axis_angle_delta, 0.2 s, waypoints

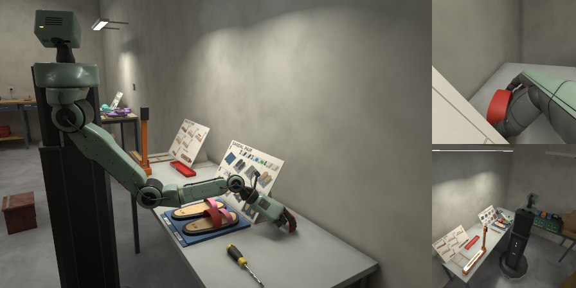R 438 724 38, -7 66 -75, 100 10 0, 59, tips 20 3 149, 20 109 150, 8 52 78, -13 50 71. Base. Camera 1203 -54 644, -84 48 -26, 50 87 1

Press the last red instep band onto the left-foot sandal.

position: 0.2 -0.1 2.1; gripper: 4.4; thumb: 0.2 3.6 -0.3; index: 0.3 -3.7 -0.3; middle: 0.0 0.1 -0.2; ring: 0.0 0.0 -0.2
